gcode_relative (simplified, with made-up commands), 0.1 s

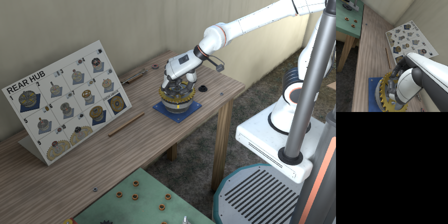R 393 320 105, 15 -2 -99, 46 89 5, 1, tips 24 50 155, 26 84 157, 9 61 105, -14 58 93, -30 56 84. Base. Camera -481 1053 957, 61 -47 -64, -62 -78 -1

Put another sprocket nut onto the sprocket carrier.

G91 G1 X-2.9 Y17.4 Z2.0 A0.1 B0.0 C-1.0 S4.4
